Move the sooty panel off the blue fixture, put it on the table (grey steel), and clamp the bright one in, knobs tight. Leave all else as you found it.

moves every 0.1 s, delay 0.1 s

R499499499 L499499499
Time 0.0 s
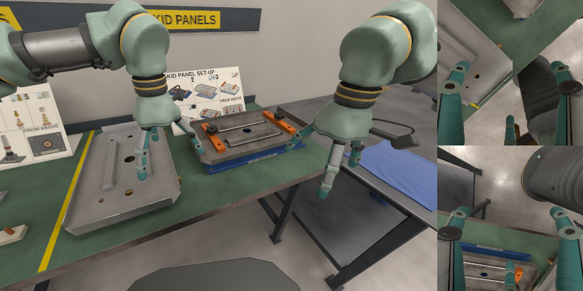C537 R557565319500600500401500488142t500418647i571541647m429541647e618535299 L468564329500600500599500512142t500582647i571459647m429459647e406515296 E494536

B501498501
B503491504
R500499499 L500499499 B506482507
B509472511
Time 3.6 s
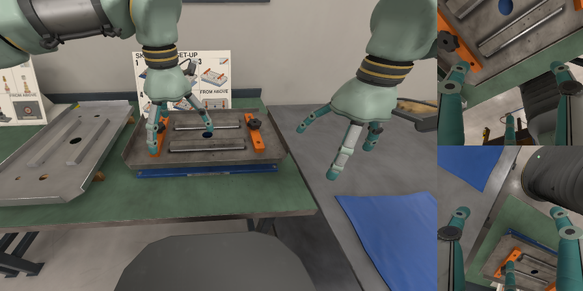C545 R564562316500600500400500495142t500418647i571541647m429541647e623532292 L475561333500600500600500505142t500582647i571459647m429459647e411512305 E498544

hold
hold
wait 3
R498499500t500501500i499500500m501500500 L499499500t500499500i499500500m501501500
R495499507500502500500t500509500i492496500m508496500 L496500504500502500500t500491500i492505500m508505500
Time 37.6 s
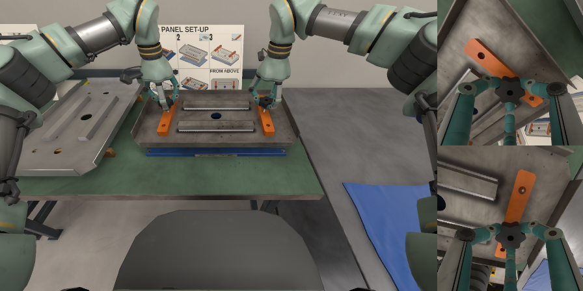C549 R539580371500600500598500482033t500476645i523512645m480513645e584524316 L454580370500600501402500520034t500525645i522488645m479487645e410534315 E500548

Rt500522489i473486484m526483484
R500501500500498500500t500516492i479489489m520487489
L500500498
hold
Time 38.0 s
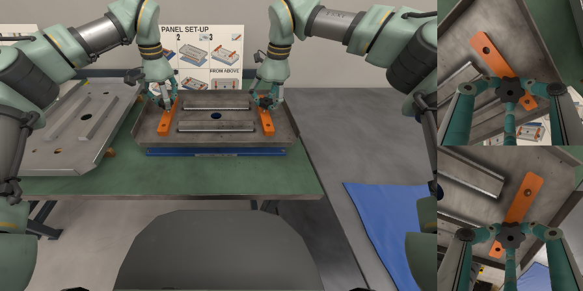C549 R539581371500600500600500492034t500475645i522512645m479513645e584524315 L455581370500600500400500508034t500525645i522488645m479488645e411534315 E500548

R500494498t500517493 L499494498
R500486498t500518492i478488488m522486488 L500486498
R501476497t500521490i475487486m525484485 L500476497500502500500
R501467494500501500500t500517493i479489490m520487489 L499467494500506500500
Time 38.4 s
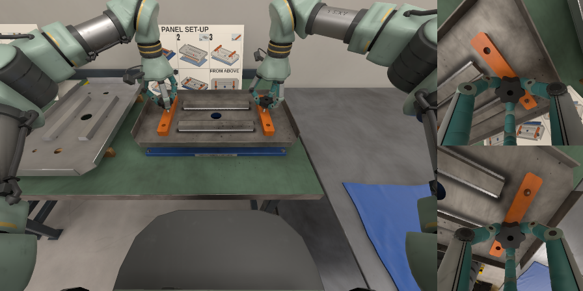C549 R539579371500600500600500492034t500475645i523512645m479513645e584524315 L454579370500600500400500508034t500525645i522488645m478488645e411534315 E500548

R502468486500503500500t500518492i478489488m521486488 L498467486500517500500
R504477476500506500500t500521490i475487486m524484485 L496477476500532501500
R506489466500508500500t500523488i472485483m527482482 L495488466500546501500
R507497460500510500500t500525488i471484482m529482481 L494497460500556500500
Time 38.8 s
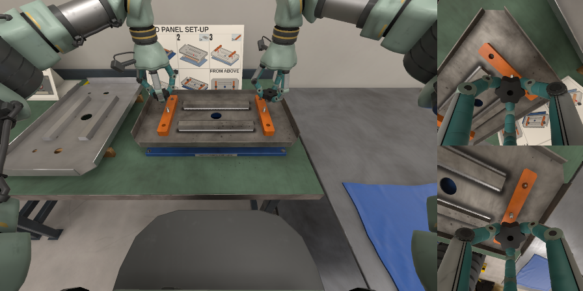C549 R540571368500600500599500489034t500475645i522512645m479513645e585518313 L454571367500600500402500522034t500525645i522488645m478488645e410527313 E500548

R508501457500510500500 L493502457500561500500
R508503456500511500500 L492504455500563500500
R508504455500511500500 L492504455500564500500
R508504455499511500500 L492504455499564500500
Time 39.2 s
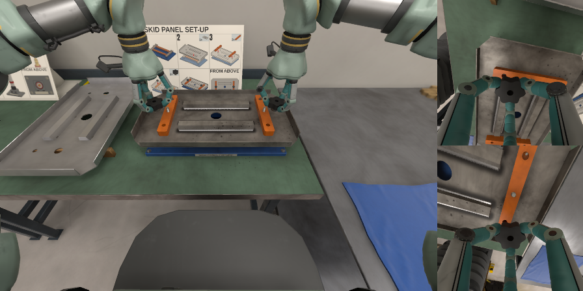C549 R543571354500600501597500477033t500476645i522512645m479513645e595518308 L452572353500600501440499580034t500525645i522488645m478488645e401526308 E500548

R508504455499511500500 L492504455499564500500
R508504455499511500500 L493504455499563500500
R508504455500511500500 L493504455499563500500m527516483
R507504455500511500500 L493504455500564500500
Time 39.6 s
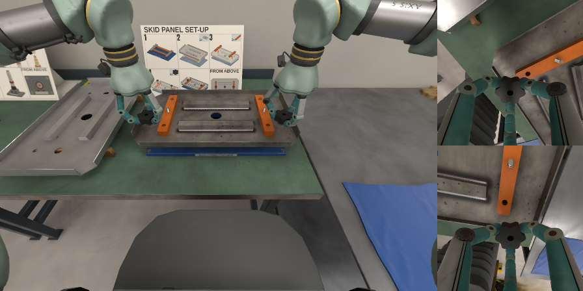C549 R545573341501600500594500466033t500476645i522512645m479513645e604519304 L449573340500600500505500600034t500525645i522488645m478488645e392525302 E500548

R507505455500511500500 L492505455500564500500
R507506456499510501500 L492506456500563500500
R507514462499509501500 L493514461499554501500
R505528471499507500500 L495528471499541501500
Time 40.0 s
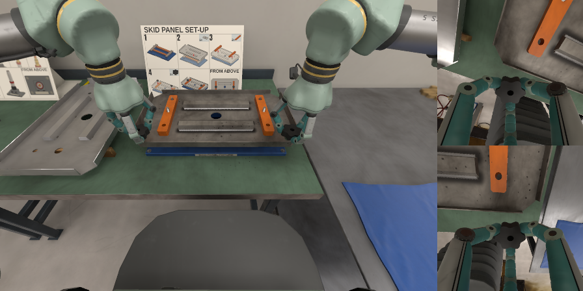C549 R547575327500600501589500455033t500476645i522512645m479513645e611522300 L447575326500600501567499574034t500525645i522488645m478488645e385524296 E500548

R504544482 L497544481499526500500
R502557490 L499557491
R501560496 L499560496500506500500t500478489i474518482
R500556497 L500556498
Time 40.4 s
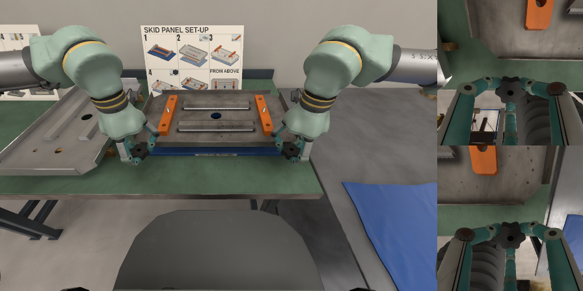C549 R549589322501600500587499451033t500476645i522512645m479513645e615529299 L446589321500600500586500552034t500525645i522488645m478488645e381530294 E500548

R500544498 L500543498
R500529498 L500529497
R500517498501500501500t500513495i484491493m515489493 L500517498t500489495i486510493m515508493
Rt500501500i499500500m501500500 Lt500500501i499500500m501500500
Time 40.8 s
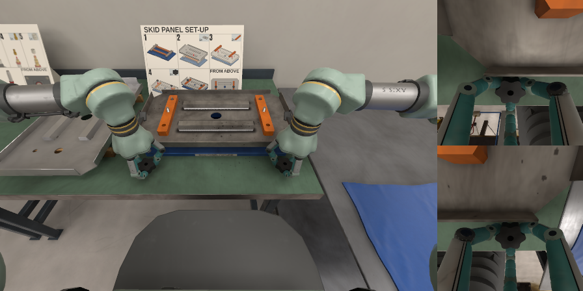C549 R549603321501600500587499451033t500476645i522512645m479513645e615538301 L446603320499600500586501551034t500526645i522488645m478488645e381539296 E500548

Rt500499500i501501500m499501500 Lt500501500i501499500m499499500
Rt500498500i502501500m498501500 Lt500502500i502499500m498499500
Rt500497499i503501499m498501499 Lt500502499i502499500m499499500
Ri502501500
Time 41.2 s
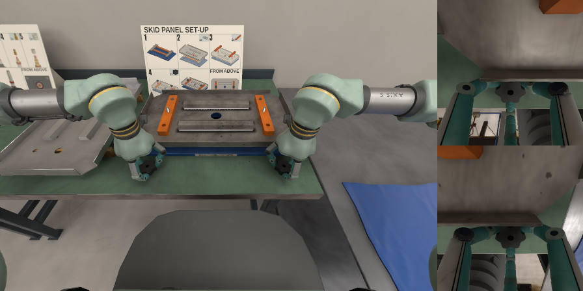C549 R549604321500600500587500451039t500473646i525514646m477515646e616540301 L446604321499600500586500551040t500528645i524487645m476487645e381540296 E500548

Rt500498500m498501500 Lt500500499
Rt500498501i501501501m497501501 Lt500500501i502499500m498499500
Rt500497501i502501501m497501501 Lt500502501i503498500m497498500
Rt500497501i502501501m497501501 Lt500503502i503498501m497497501
hold
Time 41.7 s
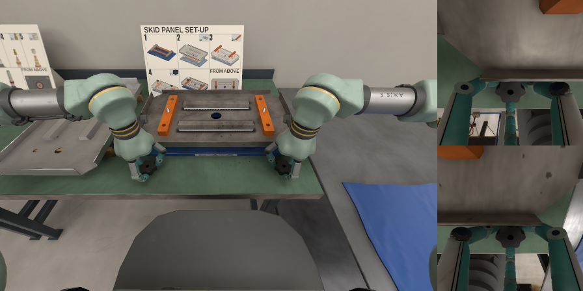C549 R549604321500600500587500451045t500469646i527515646m474516646e616540301 L446604321499600500586500551044t500530646i527485646m474486645e381540296 E500548

Ri501501500 Lt500502501
Rt500499500i501501500 Lm499499500
Rm499500500 Lm499500500
hold
hold
hold
R500500500 L501500500i501499500
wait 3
L500499499
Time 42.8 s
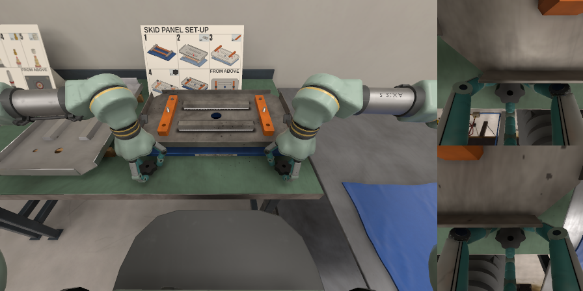C549 R549605322500600500587500451049t500467646i529516646m472516647e616540301 L446605321499600500586500551050t500533647i529483646m472484646e381540296 E500548

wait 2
R500488499t500498500i502501500m498501500 L500488499t500502500i501499500m498499500
R500476499 L500476499
R500458499 L500457499t500502500
R501444499 L500444499
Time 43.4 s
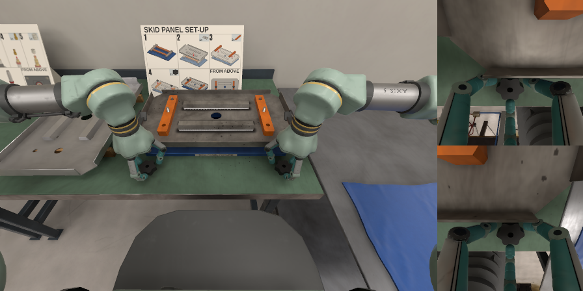C549 R549601322500600500587500451053t500466646i530517646m470517647e616539301 L446601321499600500586500551052t500534647i530483647m470483646e381539296 E500548

R500436501 L501436500
R499436506500498500500t500496500i503502500m496502500 L502436505500502500500t500504500i504498500m496498500
R497448521500493500500 L503448521500507500500
R494462539500488499500i503502500m497502500 L505462539500513500500
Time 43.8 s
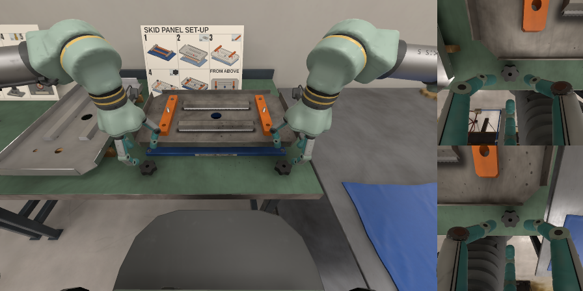C549 R549582323500600501587501452057t500463646i532518647m468518647e615529299 L446582322499600501587500550057t500537647i531482647m468482646e382529294 E500548

R492477556499483499500 L507477556500517500500
R491486567500480499500 L509486567500520500500
R491491572500478500500 L510491572500522500500
R491492573501477500500 L510492574500523500500
